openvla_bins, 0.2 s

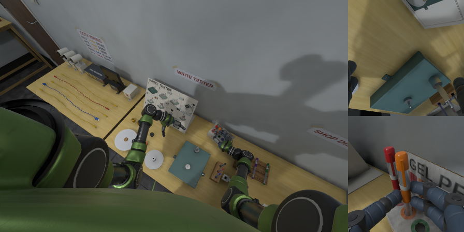R 319 120 946, -20 -67 72, 98 -17 11, 8, tips 0 -13 145, 12 12 147, -12 12 146. L -3 104 899, 35 67 66, 94 -29 -20, 126, tips 0 75 145, 12 -74 147, -12 -74 147. Base. Camera 977, 0 -50 -87

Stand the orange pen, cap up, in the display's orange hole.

128 128 128 128 128 128 23 128 125 128 128 131 128 128 131 128 128 128 128 128 128 128 255 128 128 128 128 128 128 128 128 128 128 128 128
